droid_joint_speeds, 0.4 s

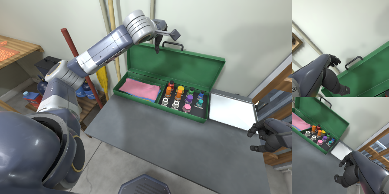R joints 78 67 -58 135 72 -97 40, 361 -235 203, -1 10 -100, 100 8 0, 16, tips 15 25 124, 15 69 125, 6 44 74, -10 40 66, -21 39 60. L joints 39 83 -62 96 35 -73 47, 642 173 326, 49 0 -87, -87 0 -49, 83, tips 15 1 125, 21 -96 126, 4 -97 126, -12 -98 122, -28 -98 105. Torso joints 611. Base. Head 22 50. Camera 105 29 588, 59 24 -77, 38 -93 0

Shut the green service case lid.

[0.00, 0.00, 0.00, 0.00, 0.00, 0.00, 0.00, 0.84, 0.000, 0.000, 0.000, 0.000, 0.000, 0.000, 0.000, 0.000, 0.000, 0.000, 0.000, 0.000, 0.000, 0.000, 0.000, -0.16, 0.08, 0.01, -0.26, 0.08, -0.01, -0.08, 0.48, 0.000, -0.030, -0.001, 0.000, 0.037, -0.001, 0.000, 0.037, 0.000, 0.000, 0.035, 0.000, 0.000, 0.038, 0.006, 0.000, 0.000, 0.000, 0.000, 0.00, 0.00]
